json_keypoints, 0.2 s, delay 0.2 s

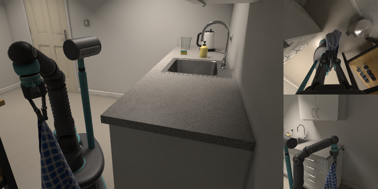R 428 -74 979, 9 7 -99, 16 -99 -6, 2. Camera 1159 -19 1333, -83 40 -39, 44 90 -1
{"arm": {"points": [417.5, -82.7, 1098.5, 425.9, -62.7, 979.9, 429.5, -84.7, 978.6]}}

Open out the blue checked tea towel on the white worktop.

{"arm": {"points": [417.5, -82.7, 1098.7, 426.1, -63.9, 980.1, 429.2, -83.6, 978.9]}}
